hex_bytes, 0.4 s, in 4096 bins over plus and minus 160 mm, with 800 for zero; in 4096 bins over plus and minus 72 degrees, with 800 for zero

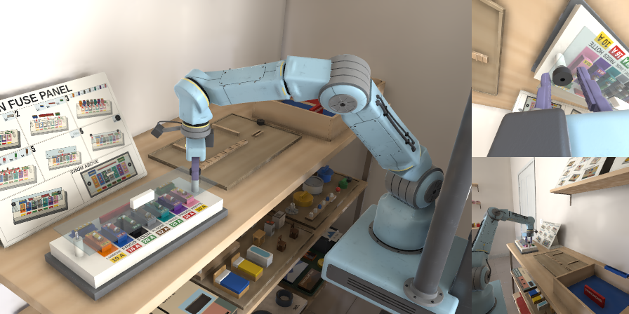R -71 567 1016, -1 100 0, 9 0 -100, 38. Base. Camera 677, 2 47 88, 100 -5 0

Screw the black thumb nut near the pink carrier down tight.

75884F8007FA80127A78E800800800
